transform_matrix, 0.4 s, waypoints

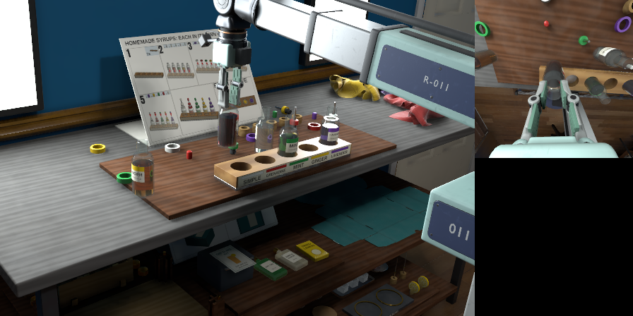R 83 -701 195, 0 0 -100, -99 -10 0, 24. Base. Camera 900 277 588, -60 -69 -39, -77 64 5
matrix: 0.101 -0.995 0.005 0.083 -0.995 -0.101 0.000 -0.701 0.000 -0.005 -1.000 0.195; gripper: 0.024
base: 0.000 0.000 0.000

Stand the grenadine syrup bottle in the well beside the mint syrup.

matrix: -0.579 -0.816 0.003 0.041 -0.816 0.579 0.000 -0.668 -0.002 -0.003 -1.000 0.195; gripper: 0.000
